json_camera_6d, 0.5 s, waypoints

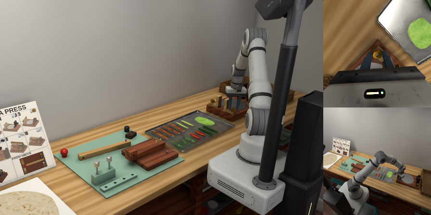R 414 -1 2079, -4 92 40, -100 -2 -6, 33. Base. Camera 890, 4 -92 -40
{"arm": {"position": [0.414, -0.001, 2.079], "rotation": [0.048, 0.399, -0.915, -0.998, -0.020, -0.061], "gripper": 0.033}, "base": [0.000, 0.000, 0.000]}

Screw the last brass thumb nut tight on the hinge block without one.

{"arm": {"position": [0.414, -0.001, 2.078], "rotation": [0.842, 0.244, -0.481, -0.538, 0.315, -0.782], "gripper": 0.000}, "base": [0.000, 0.000, 0.000]}
